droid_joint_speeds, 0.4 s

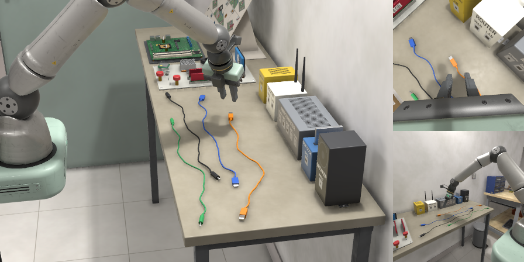R joints 16 38 35 98 -8 31 -35, 619 163 102, 23 33 -92, 79 -62 -2, 26. Torso joints 531. Base. Camera 269 -1555 893, 13 88 -46, 99 -15 -2

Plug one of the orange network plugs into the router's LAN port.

[0.21, 0.62, 0.48, -0.35, -0.28, 0.23, -0.93, 0.76, 0.001, 0.000, 0.000, 0.000]
